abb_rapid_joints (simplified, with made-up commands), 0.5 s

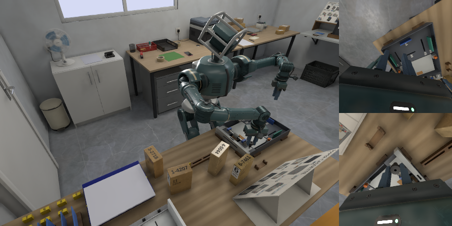R joints 95 23 -99 95 -86 82 -79, 455 -55 888, -1 0 -100, -49 -87 1, 25. L joints 105 83 -87 134 104 -102 -78, 297 314 991, 0 0 -100, 76 -65 0, 35. Torso joints 340. Base. Camera 879 -807 1673, -70 38 -61, 49 87 -2
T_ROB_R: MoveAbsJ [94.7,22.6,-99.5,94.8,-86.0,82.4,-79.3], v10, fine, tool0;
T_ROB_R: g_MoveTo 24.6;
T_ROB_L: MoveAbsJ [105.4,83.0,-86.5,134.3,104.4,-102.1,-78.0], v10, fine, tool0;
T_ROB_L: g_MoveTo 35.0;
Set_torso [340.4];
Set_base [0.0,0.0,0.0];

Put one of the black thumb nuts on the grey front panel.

T_ROB_R: MoveAbsJ [94.2,21.8,-99.7,95.2,-86.6,81.9,-78.0], v20, fine, tool0;
T_ROB_R: g_MoveTo 0.0;
Set_base [-0.1,-0.1,0.0];
